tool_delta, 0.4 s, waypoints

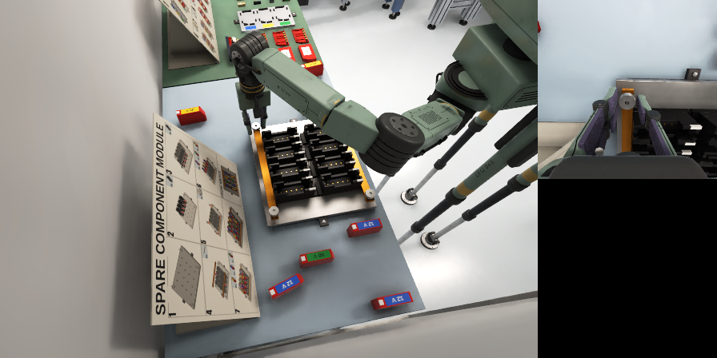R -50 669 563, 0 100 0, 98 0 20, 30. Base. Camera 1596, -1 87 49, 100 2 0

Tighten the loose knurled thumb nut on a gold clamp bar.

R500499500500500464490 B500500500
